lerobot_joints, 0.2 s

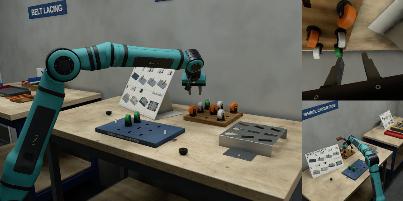R joints 8 20 78 37 62 -66, 948 0 134, 43 48 -76, -73 68 1, 40. Camera 89 -1094 420, 47 85 -23, 87 -49 -4
{"j1.pos": 7.6, "j2.pos": 19.8, "j3.pos": 77.5, "j4.pos": 36.8, "j5.pos": 62.4, "j6.pos": -66.2, "grip.pos": 36}

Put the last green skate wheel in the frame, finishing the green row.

{"j1.pos": 7.1, "j2.pos": 26.2, "j3.pos": 69.8, "j4.pos": 36.7, "j5.pos": 62.5, "j6.pos": -65.0, "grip.pos": 36}
